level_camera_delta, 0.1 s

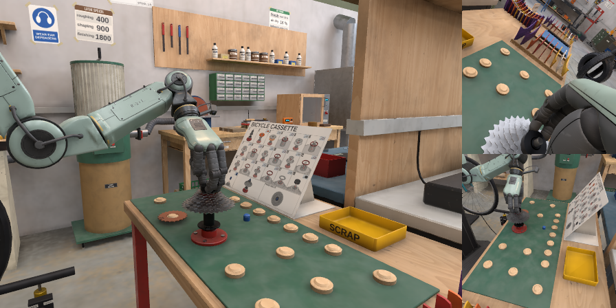R -56 196 697, 1 100 0, 53 0 -85, 31, tips 19 31 148, 31 81 150, 8 80 150, -14 52 68. Base. Camera 340, 0 18 98, 100 0 0

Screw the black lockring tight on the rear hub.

R500500501500503500499t501499500i501500500m500500500r500499500 B500500500
